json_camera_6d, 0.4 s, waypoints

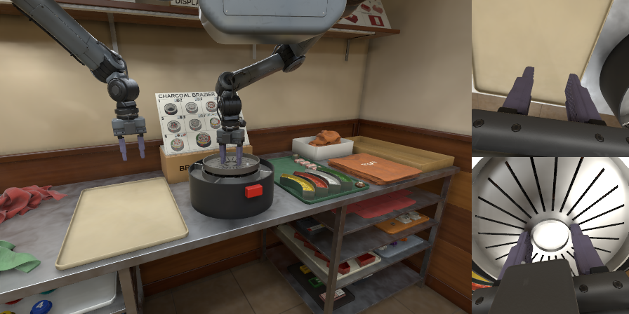R -18 15 929, 1 95 30, -94 -9 33, 54. L -337 -6 802, 2 95 30, 90 -14 41, 44. Base. Camera 448, -1 -95 -30
{"right": {"position": [-0.018, 0.015, 0.929], "rotation": [-0.343, 0.289, -0.894, -0.939, -0.092, 0.330], "gripper": 0.054}, "left": {"position": [-0.337, -0.006, 0.802], "rotation": [-0.434, -0.263, 0.862, 0.901, -0.144, 0.410], "gripper": 0.044}, "base": [0.000, 0.000, 0.000]}

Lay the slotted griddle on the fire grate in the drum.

{"right": {"position": [-0.017, 0.029, 0.932], "rotation": [-0.342, 0.289, -0.894, -0.940, -0.092, 0.330], "gripper": 0.044}, "left": {"position": [-0.337, -0.006, 0.802], "rotation": [-0.444, -0.262, 0.857, 0.896, -0.145, 0.420], "gripper": 0.044}, "base": [0.000, 0.000, 0.000]}
